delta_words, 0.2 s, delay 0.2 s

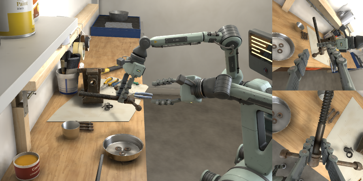R -39 536 1206, -36 92 -15, -45 -4 89, 19. L 97 436 1033, -76 35 55, 1 -84 54, 50. Camera 678, 2 39 92, 100 -5 0

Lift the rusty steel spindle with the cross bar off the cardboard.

R right 19 up 19 near 25 tipnear 3 ccw 16 tipleft 4 close 19 L right 1 up 1 tipaway 0
